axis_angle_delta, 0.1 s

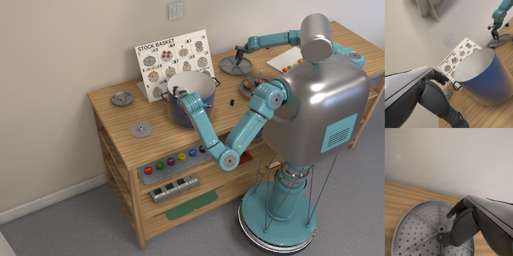R 697 -87 886, 13 22 -97, 86 -50 0, 27, tips 15 17 124, 15 76 125, 6 43 74. L 292 520 1092, 34 -6 -94, -92 16 -34, 96, tips 15 12 123, 21 -106 124, 4 -106 125. Base. Camera -748 1096 2128, 61 -37 -70, -50 -87 3

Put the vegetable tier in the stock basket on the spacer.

right position: -0.1 0.1 -1.4; gripper: 2.0; thumb: 0.0 0.5 0.0; index: 0.0 -0.5 0.0; middle: 0.0 0.0 0.0
left position: 0.0 0.0 0.0
base: 0.0 0.0 0.0
